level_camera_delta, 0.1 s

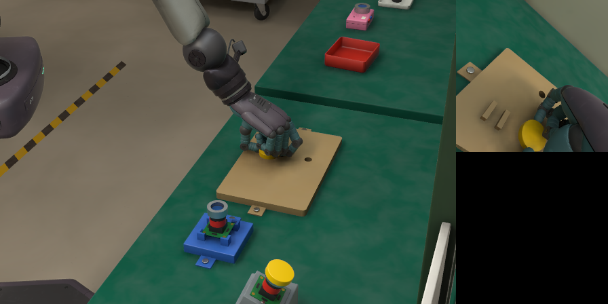R 55 769 1178, 0 100 0, 94 0 -34, 20, tips 16 22 106, 17 71 107, 6 43 71, -9 40 63, -21 39 57. Camera 1577, -2 54 84, 100 3 0

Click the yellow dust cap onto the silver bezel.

R499487496500500500485t501506499i501494499m500500498r500500498l501501498
